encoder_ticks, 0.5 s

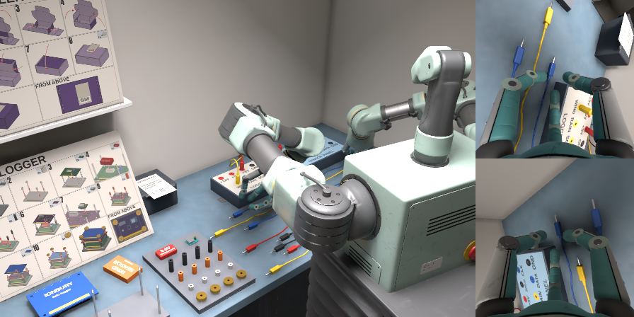R joints 92 40 -115 89 72 -85 -51, 656 -368 52, 51 -43 -75, -56 49 -66, 31, tips 0 -23 146, 21 12 146, -21 12 147. L joints 96 1 -120 84 120 -120 14, 542 106 54, 24 62 -75, 26 70 67, 31, tips 0 24 147, 21 -11 147, -20 -12 147. Torso joints 368. Base. Camera -603 701 910, 78 -38 -49, -44 -90 0
3096,2507,745,3056,2869,1083,1472,31,0,-23,146,21,12,146,-21,12,147,3137,2059,681,3009,3411,678,2208,31,0,24,147,21,-11,147,-20,-12,147,368,0,0,2048

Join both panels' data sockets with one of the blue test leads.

3052,2488,756,2945,2836,1167,1392,31,0,-23,146,21,11,146,-20,12,147,3097,2101,678,3001,3341,701,2174,31,0,23,147,21,-12,147,-20,-12,147,368,0,0,2048
